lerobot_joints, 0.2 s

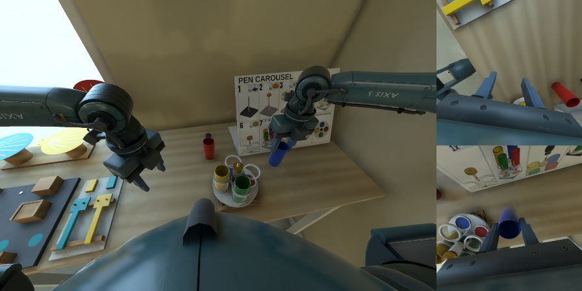R joints 107 57 -108 117 -84 82 -127, 404 -235 122, 1 1 -100, 10 -100 -1, 42. L joints 110 46 -106 132 -81 79 -36, 325 148 133, 1 -1 -100, 88 -48 1, 54. Torso joints 324. Base. Head -5 47. Camera 109 -7 471, 68 -6 -73, -9 -100 0
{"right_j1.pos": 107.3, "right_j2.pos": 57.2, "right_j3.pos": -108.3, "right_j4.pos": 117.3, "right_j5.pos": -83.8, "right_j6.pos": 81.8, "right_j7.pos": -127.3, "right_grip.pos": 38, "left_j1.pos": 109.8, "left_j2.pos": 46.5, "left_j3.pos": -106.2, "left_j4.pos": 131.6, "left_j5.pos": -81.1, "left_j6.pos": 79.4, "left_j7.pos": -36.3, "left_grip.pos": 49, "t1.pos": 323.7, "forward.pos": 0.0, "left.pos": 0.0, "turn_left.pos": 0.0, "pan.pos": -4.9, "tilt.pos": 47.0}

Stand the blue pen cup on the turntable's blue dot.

{"right_j1.pos": 111.9, "right_j2.pos": 52.8, "right_j3.pos": -106.1, "right_j4.pos": 116.7, "right_j5.pos": -77.9, "right_j6.pos": 85.1, "right_j7.pos": -124.0, "right_grip.pos": 32, "left_j1.pos": 109.8, "left_j2.pos": 46.5, "left_j3.pos": -106.2, "left_j4.pos": 131.7, "left_j5.pos": -81.1, "left_j6.pos": 79.4, "left_j7.pos": -36.3, "left_grip.pos": 49, "t1.pos": 323.8, "forward.pos": 0.0, "left.pos": 0.0, "turn_left.pos": 0.0, "pan.pos": -4.8, "tilt.pos": 46.9}
